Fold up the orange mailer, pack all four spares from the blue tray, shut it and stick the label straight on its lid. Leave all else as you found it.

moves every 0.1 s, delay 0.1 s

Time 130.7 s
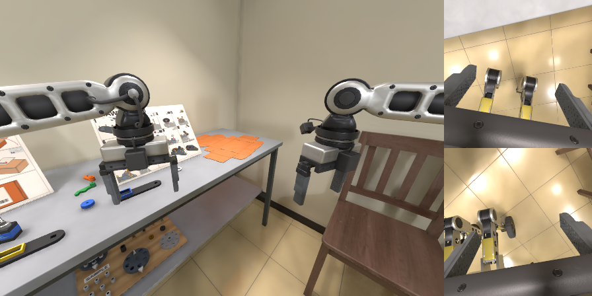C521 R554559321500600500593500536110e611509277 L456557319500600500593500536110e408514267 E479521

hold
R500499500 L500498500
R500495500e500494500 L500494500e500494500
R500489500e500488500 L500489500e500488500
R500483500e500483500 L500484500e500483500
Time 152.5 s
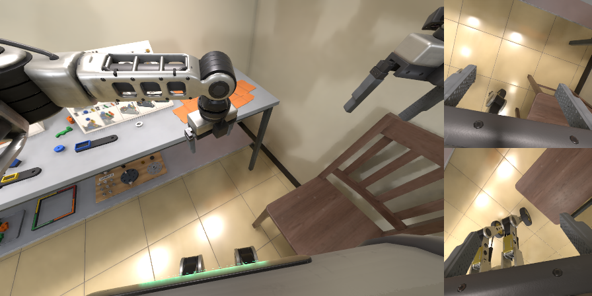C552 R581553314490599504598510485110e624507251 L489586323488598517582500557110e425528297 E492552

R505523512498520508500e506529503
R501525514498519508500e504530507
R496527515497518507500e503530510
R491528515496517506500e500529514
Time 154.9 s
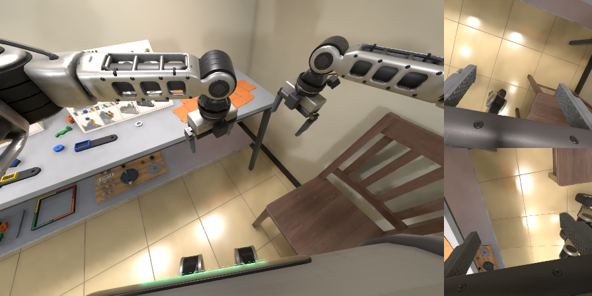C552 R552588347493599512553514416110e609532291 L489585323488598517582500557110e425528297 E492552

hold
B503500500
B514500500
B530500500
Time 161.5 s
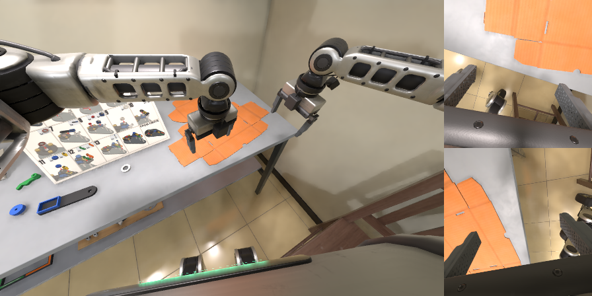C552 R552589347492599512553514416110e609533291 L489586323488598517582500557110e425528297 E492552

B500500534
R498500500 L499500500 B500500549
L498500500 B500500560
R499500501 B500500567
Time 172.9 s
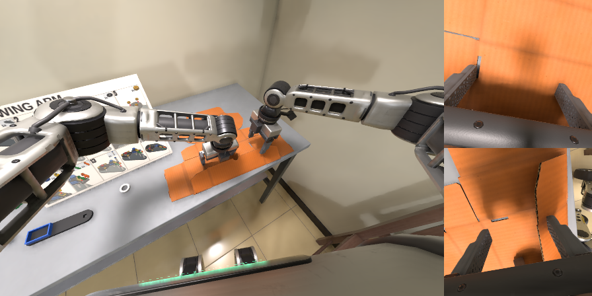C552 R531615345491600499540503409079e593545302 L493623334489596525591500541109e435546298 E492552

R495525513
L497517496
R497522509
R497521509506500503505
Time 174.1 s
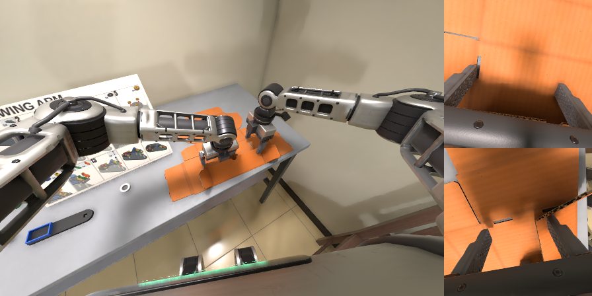C552 R529618347491600498540502408077e589548305 L493623334489596525592500540109e435547298 E492552

R508496500504499500500
R512480493504499499490
R518471486503499497490e522481490
R522470483502499495487
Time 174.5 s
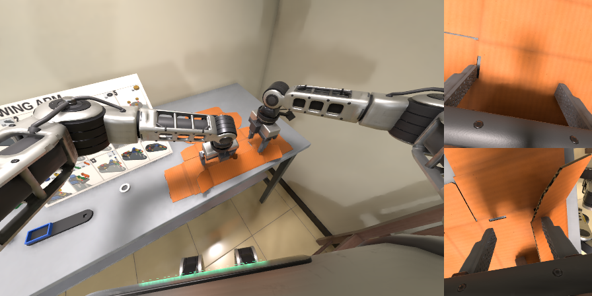C552 R532613344491600501540505409062e593546302 L493622333489596525592500540109e435546298 E492552

R521472478501499494500
R519474478501500494500
R512484485
hold
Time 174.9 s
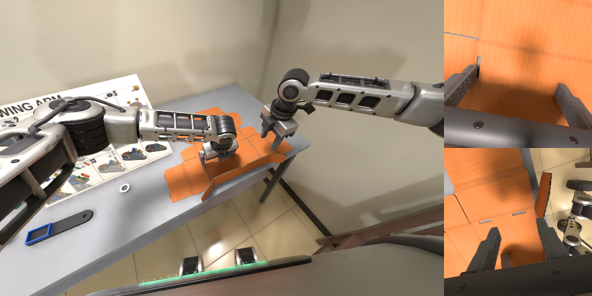C552 R540601335498600503541504409051e602539297 L493623333489596525592500540109e435546298 E492552

hold
R500501501 L497517496
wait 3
R500502502
hold
hold
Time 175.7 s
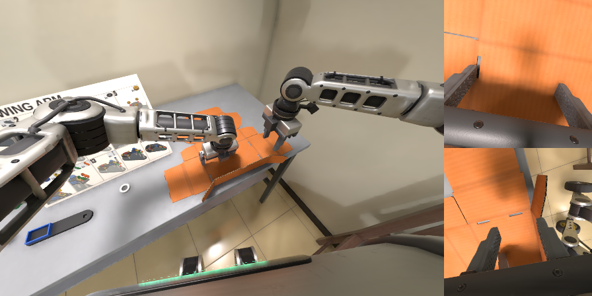C552 R540601334498600503541503409051e603538296 L493623333489596525592500540109e435546297 E492552

hold
R508502492501492501460
R516503482502485502460
R521503478503482503460
R521504478502481503500
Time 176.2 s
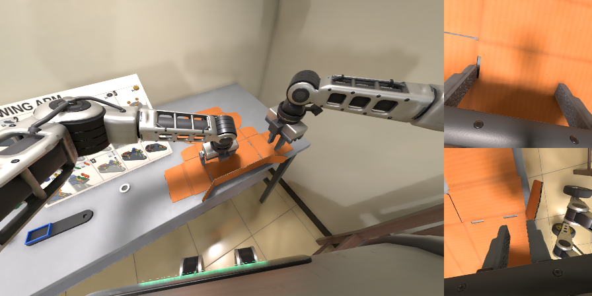C552 R544601331497600505550506414010e607538292 L493623333489596525592500540109e435546297 E492552

R521506479502481503500
R519511481502483503500
R511527491501489502500
R503541504500495501500
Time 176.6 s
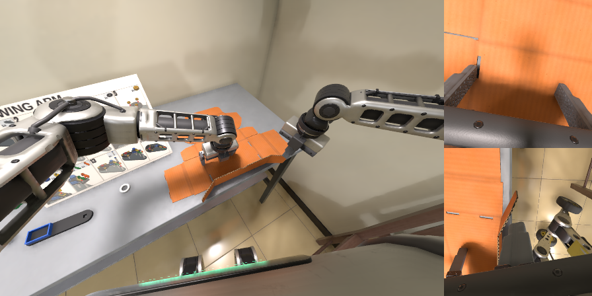C552 R553604321490599507571512431000e617537279 L493623333489596525592500540109e434546297 E492552

R498535520500496500500
R497518531500494500500e487507519
R494505533500490502500e487502519
R492502529500485502500e487501518
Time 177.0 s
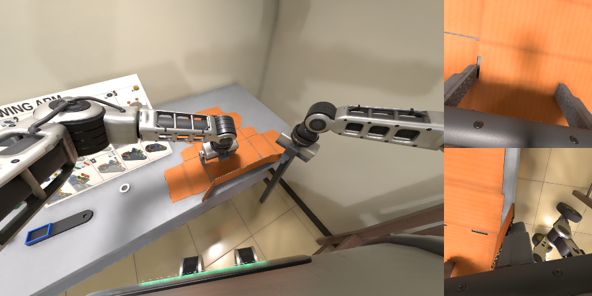C552 R553616328488599506577513437000e614541283 L493623333489596525592500540109e435546297 E492552

R491502523501482502500
R486499518501481502500
R483498512502482502500
R481498509502482503500
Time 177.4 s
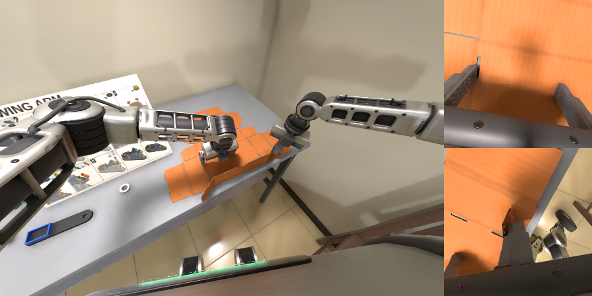C552 R548616337484599504589516458000e609542289 L493623333489596525592500540109e434546297 E492552

R481499504502482503500
R481499501502482503500
R481500497502482503500
R482501494502482503500
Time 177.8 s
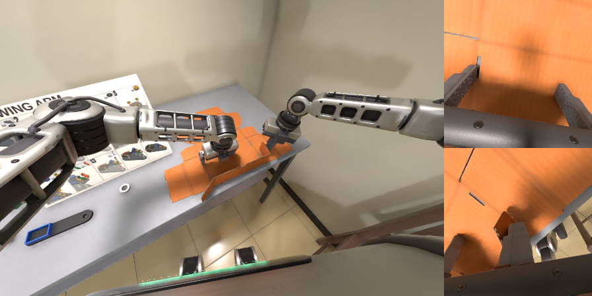C552 R541615339479598502597521484000e605543293 L493623333489596525592500540109e434546297 E492552

R483501490503482504500
R486502487503482504500
R489502485503482504500
R492503483503482504500
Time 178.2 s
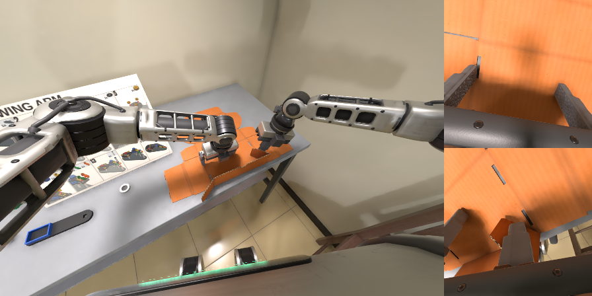C552 R534615335474597500596526512000e604544294 L493623333489596525592500540109e434546297 E492552

R495503482503482504500e506499494
R498504482503483503500e506498494
R499502489502490502500
hold
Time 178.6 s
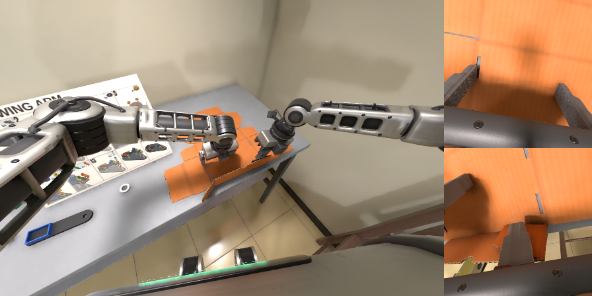C552 R531616327469595497588530538000e607544291 L493623333489596525592500540109e435546297 E492552

hold
R501500500499500499500
R502487508500499498500
R504472517501498496500
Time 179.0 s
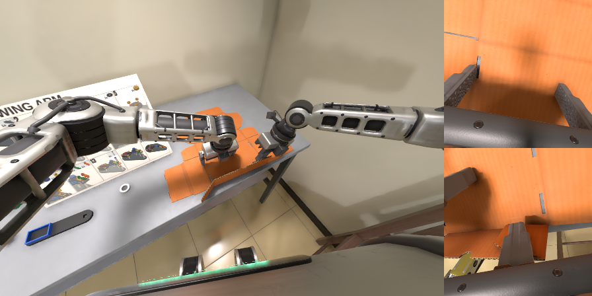C552 R531615326469595497586529541000e607544291 L493623333489596525592500539109e434546297 E492552

R505462519501499496500
R506462513501500497500
R504476507 L497517497
R502492503
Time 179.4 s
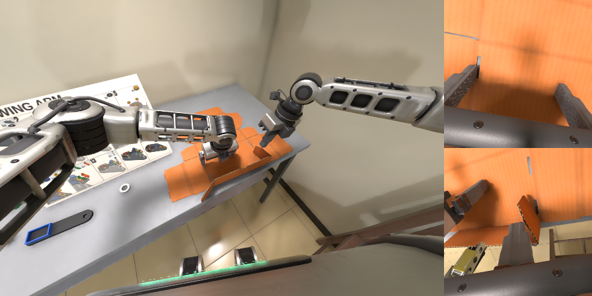C552 R534599332473596499587524543000e607539292 L493623333489596525592500539109e434546298 E492552

hold
hold
hold
hold
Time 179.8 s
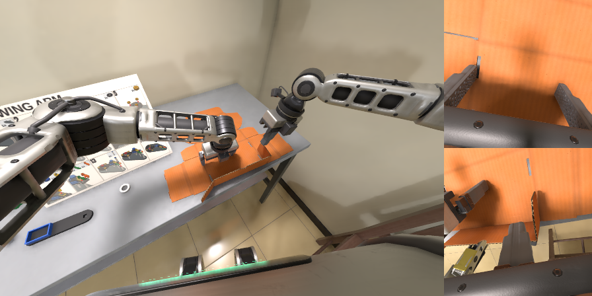C552 R534599333473596499587524543000e607538292 L493623333489596525592500539109e434546297 E492552

R500502502
hold
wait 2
R499503523499500496517
R498504545499500493534e472497527
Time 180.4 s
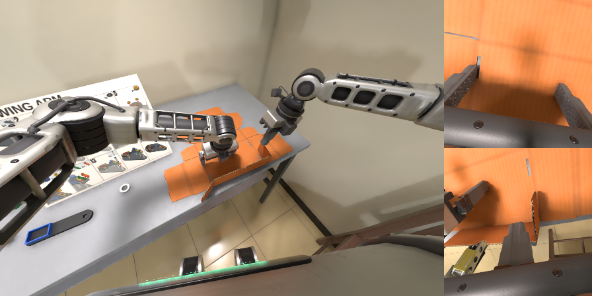C552 R534599333473596499587524543000e607538292 L493623333489596525592500539109e434546297 E492552

R497504555499499492500
R499504554499499492518
R499505553499500492500
R499507553500500493509
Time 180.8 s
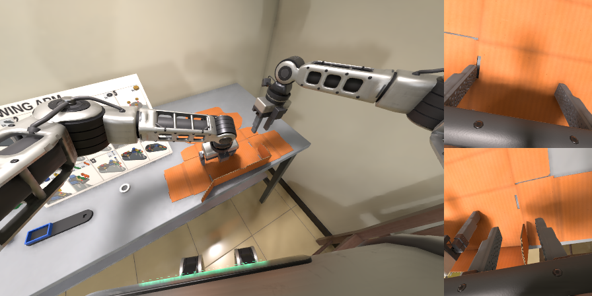C552 R533600353484599497589516543051e593538304 L493623333489596525592500539109e434546297 E492552

R500519545500500494500
R501533534500500495500
R502545520
R503548509
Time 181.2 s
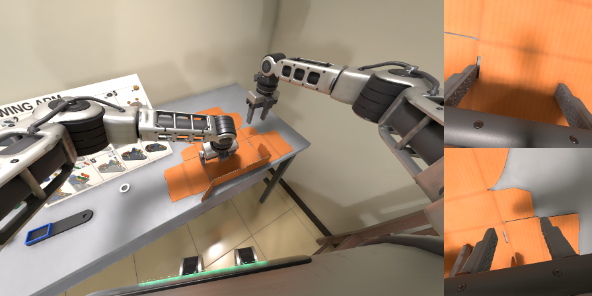C552 R533608371492600496590509543060e574541312 L493623333489596525592500539109e434546297 E492552

R503533503501500499500
R501514502
R498508501
R496513500
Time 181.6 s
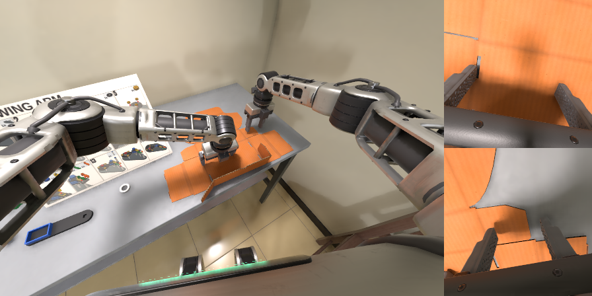C552 R534621373494600497590507543060e568548312 L493623333489596525592500539109e434546297 E492552

R497511500
R498505500e499497501
R496503499e500496501
R493502498e500500499
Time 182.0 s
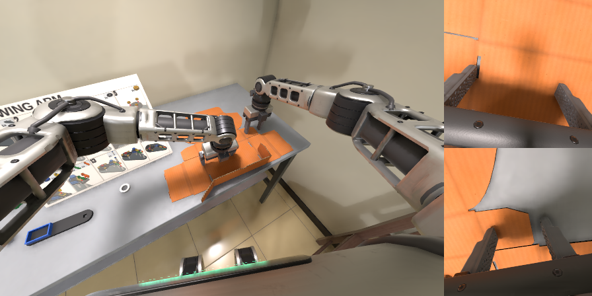C552 R533623373494600497590506543060e567549312 L493623333489596525592500539109e434546298 E492552

R493500497e502500499
R495497498
R499493501
R498489501
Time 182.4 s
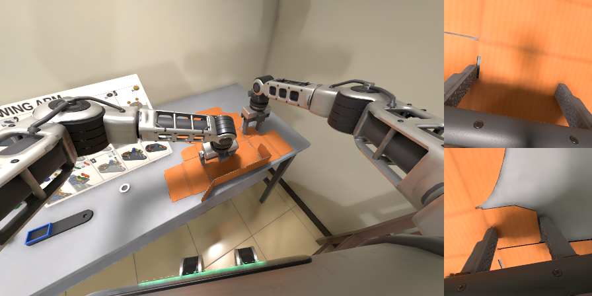C552 R531623371494600497590506543060e567548312 L493623333489596525592500539109e434546297 E492552

R494484499
R490480497
R487480495
R485483494500500500497
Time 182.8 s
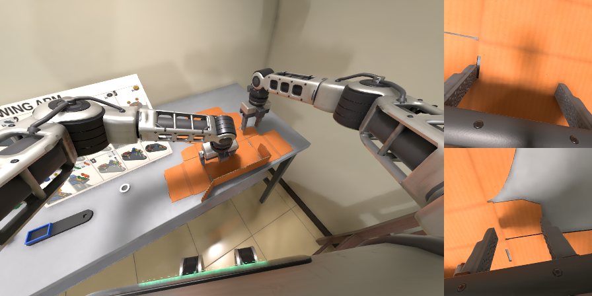C552 R528616370494600497590507543060e569545313 L493623333489596525592500539109e434546297 E492552

R481488492
R478493491500500501489
R474501490501500503500
R474510489502500505491
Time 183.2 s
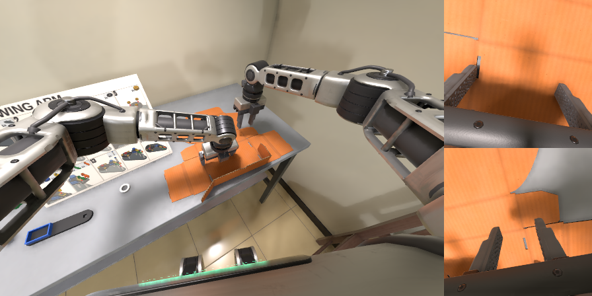C552 R520610366493600498590507543046e569542313 L493623333489596525592500539109e434546297 E492552

R478519490503501506500e503507498
R483523493504501508500e507511496
R488524496504501508500
R492521498504501508500
